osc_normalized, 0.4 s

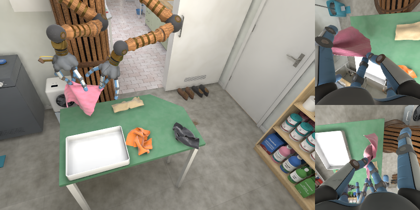R 446 -117 1177, 0 0 -100, -64 77 0, 0, tips 0 -8 181, 123 0 175, 0 12 181, -115 0 177. L 458 49 1119, -1 -47 -88, -71 63 -32, 0, tips 0 9 181, 115 0 177, 1 -6 182, -115 0 177. Base. Camera 1378 15 1860, -64 30 -70, 34 94 9

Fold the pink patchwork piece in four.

[-0.015, -0.083, -0.046, 0.000, 0.000, 0.000, 1.00, 0.000, 0.000, 0.000, 0.000, 0.000, 0.000, 0.000, 0.000, 0.000, 0.000, 0.000, 0.000, -0.043, -0.046, 0.097, 0.316, -0.041, -0.058, 1.00, 0.000, 0.000, 0.000, 0.000, 0.000, 0.000, 0.000, 0.000, 0.000, 0.000, 0.000, 0.000, 0.000, 0.000, 0.000]
